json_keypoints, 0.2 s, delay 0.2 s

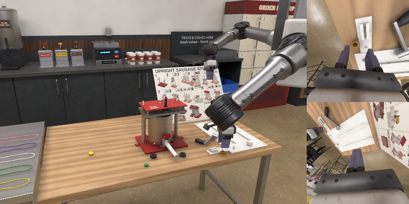R 434 -185 301, -13 25 -96, 47 -84 -28, 0. L 270 169 60, 0 0 -100, 42 -91 0, 43. Base. Camera 160 1262 631, 39 -86 -33, -91 -42 1
{"right": {"points": [448.9, -214.2, 415.9, 428.8, -176.2, 303.4, 438.2, -193.0, 297.8]}, "left": {"points": [269.7, 169.5, 179.8, 283.3, 140.8, 59.8, 256.7, 197.9, 59.7]}, "base": [0.0, 0.0, 0.000]}

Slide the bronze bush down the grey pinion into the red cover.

{"right": {"points": [449.0, -214.4, 415.9, 429.0, -176.5, 303.4, 438.3, -193.2, 297.9]}, "left": {"points": [266.9, 174.3, 159.5, 279.8, 145.5, 39.5, 253.7, 202.8, 39.5]}}
